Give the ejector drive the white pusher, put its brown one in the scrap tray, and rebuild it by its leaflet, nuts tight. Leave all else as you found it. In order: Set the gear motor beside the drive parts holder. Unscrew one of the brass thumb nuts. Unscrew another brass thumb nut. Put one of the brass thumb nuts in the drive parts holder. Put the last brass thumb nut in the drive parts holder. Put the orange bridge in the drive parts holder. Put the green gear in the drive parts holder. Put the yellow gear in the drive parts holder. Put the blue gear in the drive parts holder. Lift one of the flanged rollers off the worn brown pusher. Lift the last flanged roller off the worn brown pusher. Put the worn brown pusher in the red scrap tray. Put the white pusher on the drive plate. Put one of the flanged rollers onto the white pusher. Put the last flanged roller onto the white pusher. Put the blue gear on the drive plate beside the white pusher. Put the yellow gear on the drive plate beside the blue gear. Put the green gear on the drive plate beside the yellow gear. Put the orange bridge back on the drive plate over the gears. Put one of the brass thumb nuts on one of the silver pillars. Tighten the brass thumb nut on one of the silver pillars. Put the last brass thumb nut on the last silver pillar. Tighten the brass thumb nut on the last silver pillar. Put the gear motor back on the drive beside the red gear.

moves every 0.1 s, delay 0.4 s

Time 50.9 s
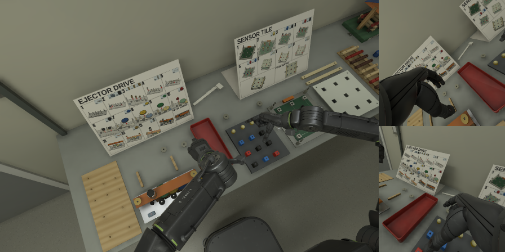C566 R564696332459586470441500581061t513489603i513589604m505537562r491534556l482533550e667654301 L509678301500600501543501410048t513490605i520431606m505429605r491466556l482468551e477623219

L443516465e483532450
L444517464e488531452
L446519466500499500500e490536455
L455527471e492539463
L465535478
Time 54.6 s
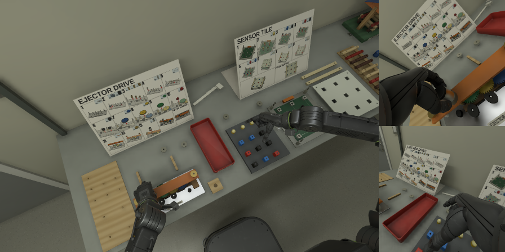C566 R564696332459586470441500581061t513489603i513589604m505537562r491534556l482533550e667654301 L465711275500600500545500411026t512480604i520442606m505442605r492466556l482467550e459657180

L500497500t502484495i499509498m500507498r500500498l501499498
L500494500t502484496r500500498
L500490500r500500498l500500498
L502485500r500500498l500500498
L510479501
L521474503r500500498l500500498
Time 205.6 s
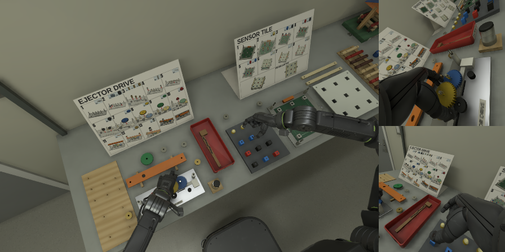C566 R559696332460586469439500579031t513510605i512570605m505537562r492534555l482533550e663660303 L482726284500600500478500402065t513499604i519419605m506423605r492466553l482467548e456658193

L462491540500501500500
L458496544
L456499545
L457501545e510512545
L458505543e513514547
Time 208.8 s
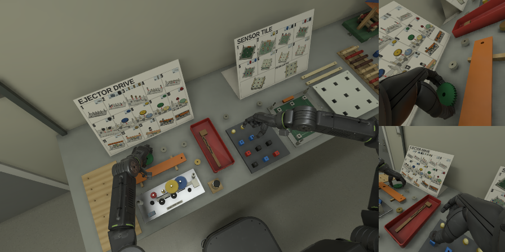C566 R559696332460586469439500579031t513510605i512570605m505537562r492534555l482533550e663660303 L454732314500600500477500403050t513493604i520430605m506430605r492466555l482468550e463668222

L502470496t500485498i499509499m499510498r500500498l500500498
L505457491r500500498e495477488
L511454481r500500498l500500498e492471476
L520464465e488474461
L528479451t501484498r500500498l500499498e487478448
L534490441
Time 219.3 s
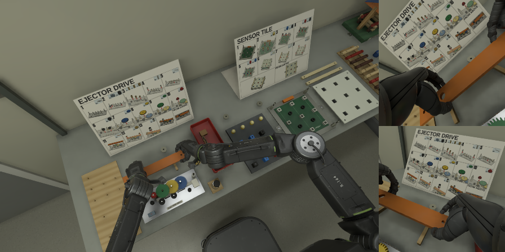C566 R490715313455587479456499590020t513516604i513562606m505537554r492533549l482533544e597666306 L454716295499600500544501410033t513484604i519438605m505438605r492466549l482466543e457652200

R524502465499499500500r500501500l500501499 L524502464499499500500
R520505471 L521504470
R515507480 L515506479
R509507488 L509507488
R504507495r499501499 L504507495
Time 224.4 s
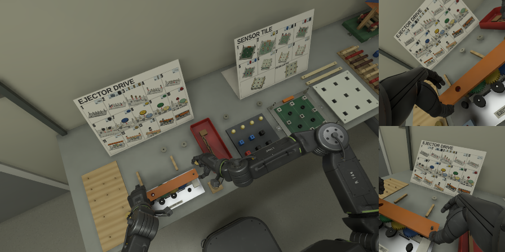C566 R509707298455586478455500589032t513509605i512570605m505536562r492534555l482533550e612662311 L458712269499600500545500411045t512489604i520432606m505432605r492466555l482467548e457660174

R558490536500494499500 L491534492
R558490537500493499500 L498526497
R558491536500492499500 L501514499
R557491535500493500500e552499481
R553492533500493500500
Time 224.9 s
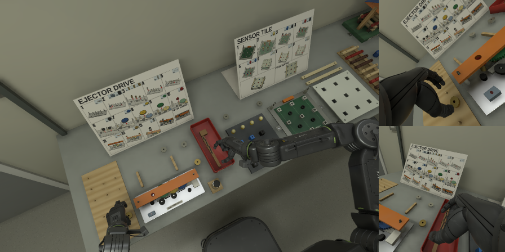C566 R531700312455586477453499588032t513509605i512570605m505536562r492534556l482533550e638658311 L442719257501600501545500411045t512489604i520432606m505432605r492466555l482467550e460667161

R547493529500494500500
R537495523
R526496516500497500500
R515498509
hold
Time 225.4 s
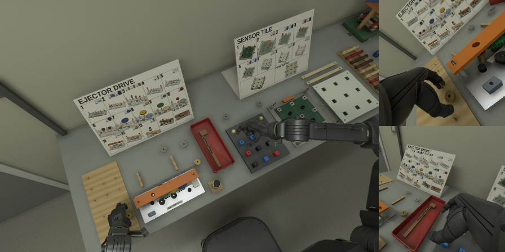C566 R554697326458587473445500583032t513509605i512570605m505536562r492534556l482533550e660658304 L441726256500600501545500411045t512489604i520432606m505432605r492466555l482467550e460667162

hold
hold
hold
hold
hold
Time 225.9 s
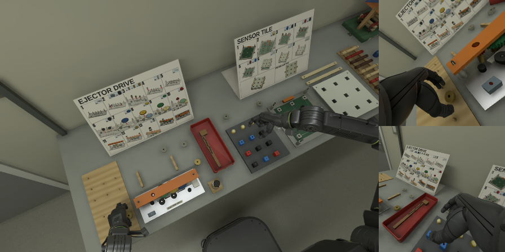C566 R564696333459587471441500581032t513509605i512570605m505536562r492534556l482533550e667659300 L441726256500600501545500411045t512489604i520432606m505432605r492466555l482467550e460667162

R500499498
hold
hold
R500500499
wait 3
L501507499t500497500i500503500m500503500
L501513499t501495500i500502500
L501516499499500500500t500498500m500502500
L501514500t500496500i500502500m500502500
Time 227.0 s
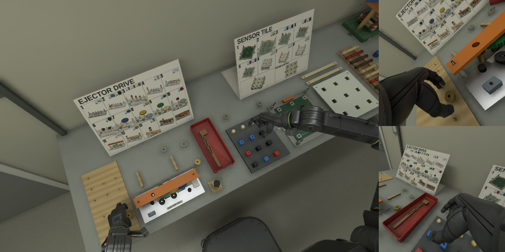C566 R564696332460587471441500581032t513509605i512570605m505536562r492534556l482533550e667659300 L441726256500600501545500411045t512489604i520432606m505432605r492466555l482467550e460667162

L501508500t500501500i500501500m500501500
Lm499500500
Lt500501500m500499500
hold
hold
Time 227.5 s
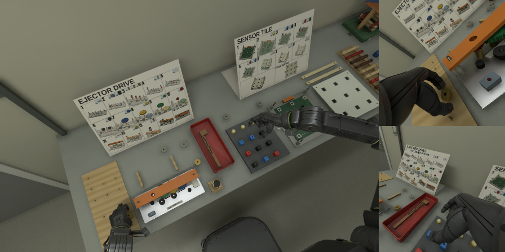C566 R564696332460587471441500581032t513509605i512570605m505536562r492534556l482533550e667659300 L441731256500600500545500411038t513485604i520435606m505435605r492466555l482467550e460667163

Lt500495500i500506500m500506500
Lt500489500i500512500m500512500
Lt500488500i500513500m500512500
Lt500489500i500507500m500511500
Lt500500499i500502499m500501499
Lt501493498i499505498m500503498r500500499l500500499
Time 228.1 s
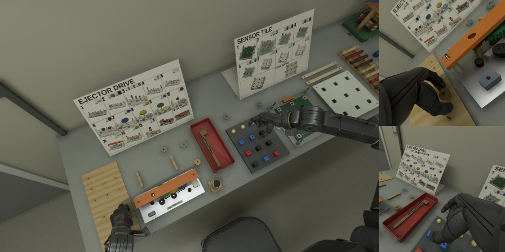C566 R564696332460587471441500581032t513509605i512570605m505536562r492534556l482533550e667659300 L441732256500600500545499411034t513484604i520438606m505438605r492466555l482467550e460667163

Lt502486495i499508497m500506496r500500497l500500498
Lt502481494i499509497m500508497
L501494499i499509497l500500498
L501485499t502482495i498510497r500500498l501500498
L501471500m499508497r500500498
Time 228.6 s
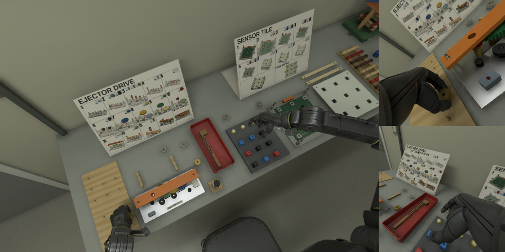C566 R564696332460587471441500581032t513509605i512570605m505536562r492534556l482533550e667659300 L441732256500600500545499411021t512479605i520445605m505446605r492466555l482467550e460667163

L501458500r500500498l500500498
L505450504
L511449511r500500498l500500498
L519459520
L527476529
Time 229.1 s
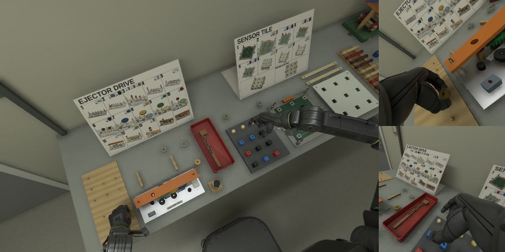C566 R564696332460587471441500581032t513509605i512570605m505536562r492534556l482533550e667659300 L441726256500600500545500411019t513477604i520445605m505446605r492466551l483467547e460667162

L528490530r500499498l500499499
L524499525
R501499499 L516502515
L509504507
L503505502t501483495r499499499l500499499
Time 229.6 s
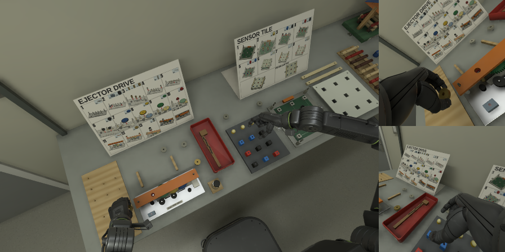C566 R564696332460587471441500581032t513509605i512570605m505536562r492534556l482533550e667659300 L447711263500600500545500411019t513477604i520445605m505446605r492466549l482467545e459664165

L501505500
hold
hold
L501500499
hold
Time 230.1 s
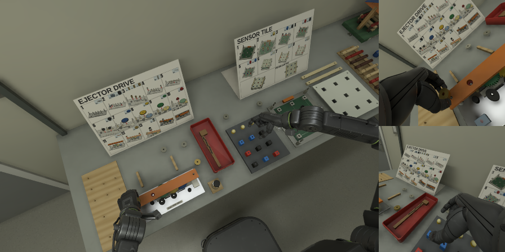C566 R564696332460587471441500581032t513509605i512570605m505536562r492534556l482533550e667659300 L452712268500600500545499411019t513477604i520445605m505446605r491465547l482465543e457662172

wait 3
L501501499
L501502500
L501504500
L501505500
L501506499
L501506499
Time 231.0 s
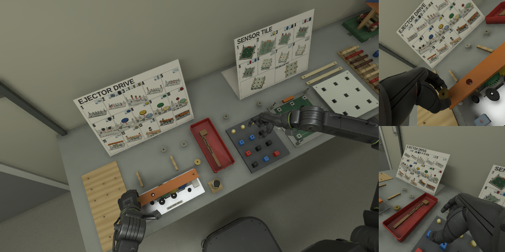C566 R564696332460587471441500581032t513509605i512570605m505536562r492534556l482533550e667659300 L452713268500600500545500411019t513477604i520445605m505446605r491464547l482465543e457662172

hold
L501502499
L501500499
hold
hold
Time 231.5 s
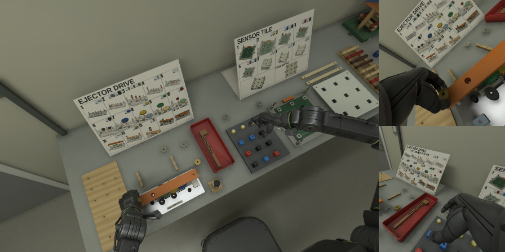C566 R564696332460587471441500581032t513509605i512570605m505536562r492534556l482533550e667659300 L452715268500600500545499411019t513477604i520445605m505446605r491464547l482465543e457662172

Lt501489497i499507498m500506498
Lt500497500i500502500m500501500
Lt500501500i500499500m500499500
Lt500501500i500499500m500499500
Lt500502500i500498500m500498500
Lt500502500i500498500m500498500
Lt500504500i500496500m500496500
Lt500503500
Lm500497500r500500501l500500501
Lr500503503l500500503
L504499501m501499500r500501505l501502504
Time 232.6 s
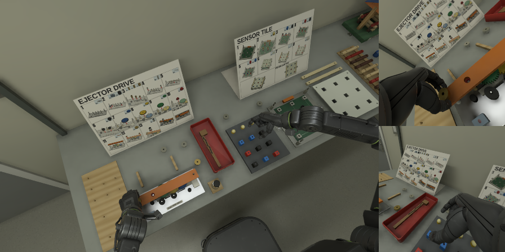C566 R564696332460587471441500581032t513509605i512570605m505536562r492534556l482533550e667659300 L452716268500600500545499411027t512481604i520441606m505442606r491464547l482465543e457663172

L513499505t501500500r500501503l500501503
L519499511501500501500r500500502l501502503
L512499517r500500502l500501503
L501499517
L487499505r500500502
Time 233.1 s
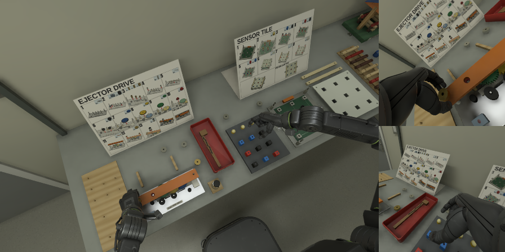C566 R564696332460587471441500581032t513509605i512570605m505536562r492534556l482533550e667659300 L453716269500600500545500411031t512482604i520439606m505439606r491466551l482466546e457662173

L477500492r500500502
L470500484
L472499481
L487500473r500500501
L506500471t491492499
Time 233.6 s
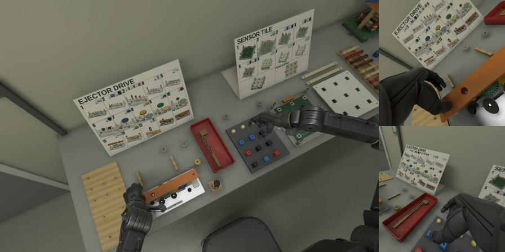C566 R564696333460587470441500581032t513509605i512570605m505536562r492534556l482533550e667659300 L454716274500600500545500411031t513482604i520439606m505439606r491466554l482467549e456661178

L520500483
L526499498t499499500
L528499507t501500500
L527499513i501508499e497490518
L516499524i500510498e494486530
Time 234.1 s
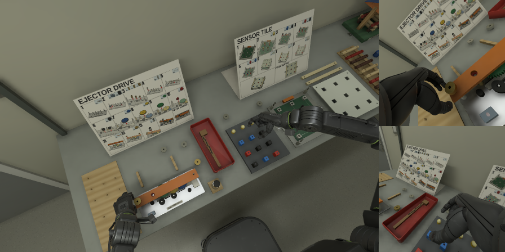C566 R564696332460587470441500581032t513509605i512570605m505536562r492534556l482533550e667659300 L449716264499600501545501411032t512482604i520436606m505439606r491466555l482467550e458665167

L501499529i500507498m501509498e494486536
L485499518i500501500m500508498
L475500501i500498501m500502499
L469499489m500499500
L472499482
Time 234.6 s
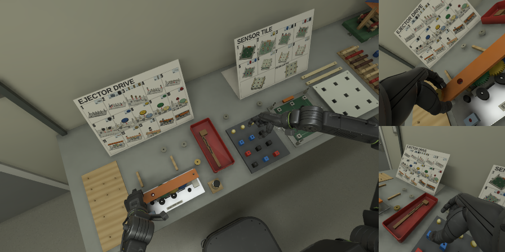C566 R564696332460587471441500581032t513509605i512570605m505536562r492534556l482533550e667659300 L457716269499600501545501411032t512482604i520440605m505436606r491466555l482467550e457662172

L488499473t492496500
L506500471t492491499
L520500483t497496500
L526499498t500499500
L529499507
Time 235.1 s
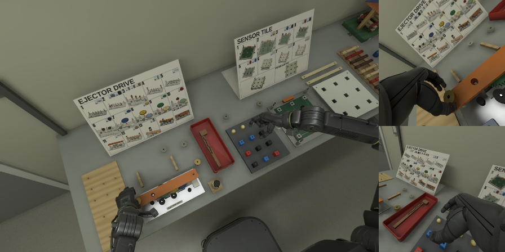C566 R565695332459587471441500581032t513509605i512570605m505536562r492534556l482533550e667659300 L448715269500600500545500411036t516488605i520439605m505439605r491466555l482467550e457662174

L528499513i501508499
L516499524i500510499
L501499529i500507499m501509499
L485500518i500501500m500508499
L476500501i500499500m500502500
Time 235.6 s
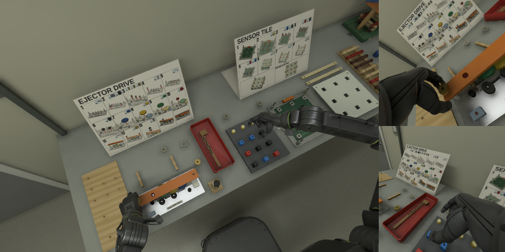C566 R564696333460587471441500581032t513509605i512570605m505536562r492534556l482533550e667659300 L454716266499600501546501411037t512482605i520432606m504433606r491466555l482467550e458664169

L469500489m500499500e502500490
L472499483
L487500473t492496499i500499500
L506500471t492492499
L520500483t498496499
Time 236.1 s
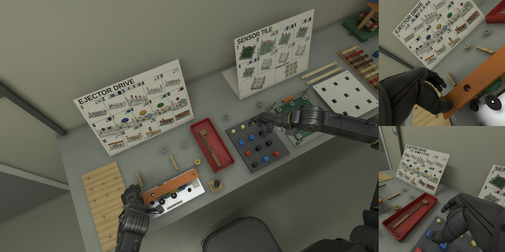C566 R564696333459587470441500581032t513509605i512570605m505536562r492534556l482533550e667659300 L452716272500600500545500411031t518484605i520440605m505440605r491466555l482467550e457662177

L526499499t500499500
L529499508t502500500
L528499513i501508499
L516499523i500510500
L501499529m501509499
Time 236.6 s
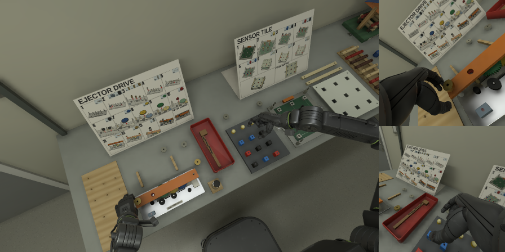C566 R564696332460587471441500581032t513509605i512570605m505536562r492534556l482533550e667659300 L450716264499600501546501411033t511482604i519434605m505439605r491466555l482467550e458664167

L485499518i500501500m500508499
L476500501i500499500m500502500
L469499489i500498500m500499500
L472499483
L488500473t492496500
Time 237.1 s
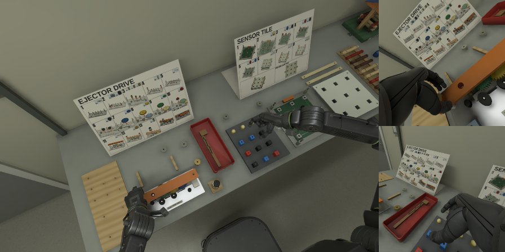C566 R565696332459587471441500581032t513509605i512570605m505536562r492534556l482533550e667659300 L456716272499600500545500411030t513482604i520441606m505439605r491466555l482467550e457662175

L506500471t491492499
L520500483t497496500
L525498499t500499500
L529499508
L528499513t501501500i501508499e496492517
